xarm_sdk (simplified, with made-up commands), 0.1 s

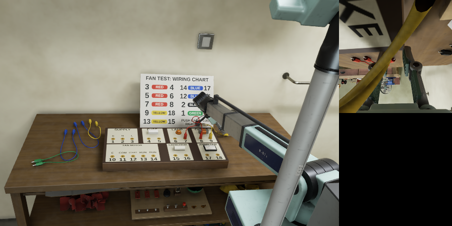R 731 31 39, -5 -64 -77, 100 -8 0, 23. Base. Camera -566 606 884, 86 -18 -49, -15 -98 9
arm.set_servo_cartesian([731.1, 31.2, 39.2, 179.9, 39.6, 85.2])
arm.set_gripper_position(206)
base.move(0.0, 0.0, 0.0)

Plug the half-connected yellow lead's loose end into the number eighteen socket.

arm.set_servo_cartesian([729.1, 19.3, 23.2, 179.9, 39.1, 85.7])
base.move(0.0, -0.1, 0.0)
